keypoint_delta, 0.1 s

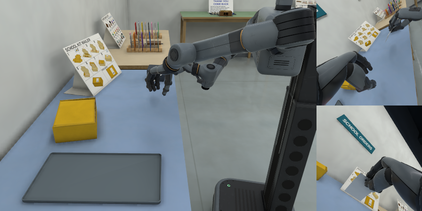R 38 447 1311, -86 48 19, -47 -88 9, 0, tips 17 39 123, 24 51 125, 6 51 125, -12 46 120. L 8 425 1011, -9 99 11, 65 14 -75, 30, tips 17 -23 124, 26 -70 125, 6 -70 125, -15 -71 121. Base. Camera 1470, 0 44 90, 100 0 0

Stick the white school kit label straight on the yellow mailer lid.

R501501499498499499498499499t501512496i499492497m500495498r500500500 L500500500498498504504500497t500500500i500500500m500500500r500500500 B500500500
